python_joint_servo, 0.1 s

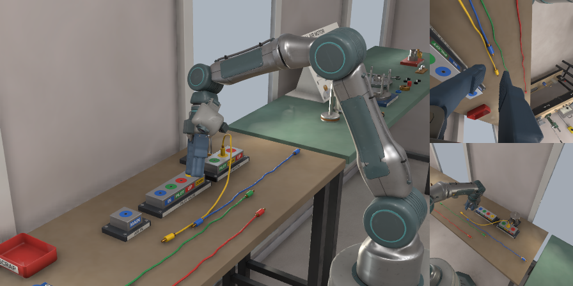R joints 18 20 95 27 77 -59, 534 -53 1001, -1 47 -88, -52 75 41, 32. Torso joints 46. Camera 169 1268 1664, 21 -90 -39, -97 -23 0
arm.servo_j([0.322, 0.345, 1.650, 0.468, 1.349, -1.026])
arm.gripper.move(0.032)
torso.move(0.046)

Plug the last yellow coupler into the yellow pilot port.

arm.servo_j([0.164, 0.416, 1.579, 0.323, 1.348, -1.112])
